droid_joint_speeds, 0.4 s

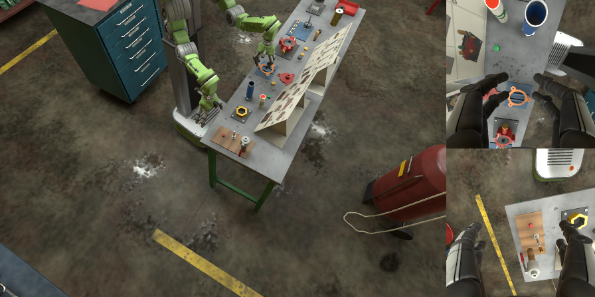R joints 27 -23 92 46 114 155 -3, 434 -381 214, 0 0 -100, 0 100 0, 126, tips 18 -74 147, 18 74 147, -18 74 147, -18 -74 147. L joints -14 -32 89 62 73 -162 105, 428 109 202, 0 0 -100, -95 -32 0, 41, tips 18 29 146, 18 -28 146, -18 -28 146, -18 29 147. Torso joints 763. Base. Camera 942 -932 1261, -28 38 -88, 77 64 3

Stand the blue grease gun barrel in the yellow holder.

[0.01, 0.02, -0.02, -0.01, 0.01, -0.01, 0.00, 0.00, 0.000, 0.000, 0.000, 0.000, 0.000, 0.000, 0.000, 0.000, 0.000, 0.000, 0.000, 0.000, -0.29, 0.28, -0.15, -0.15, -0.03, 0.03, -0.31, 0.67, 0.000, 0.000, 0.000, 0.000, 0.000, 0.000, 0.000, 0.000, 0.000, 0.000, 0.000, 0.000, 0.000, 0.000, 0.001, 0.000]
